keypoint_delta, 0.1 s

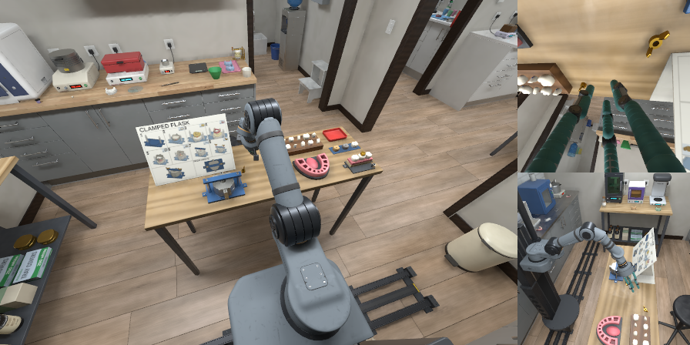R -12 723 796, 10 85 51, -59 47 -66, 40. Base. Camera 819, 0 75 66, 100 0 0

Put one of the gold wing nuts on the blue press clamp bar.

R514508515487488517522499504
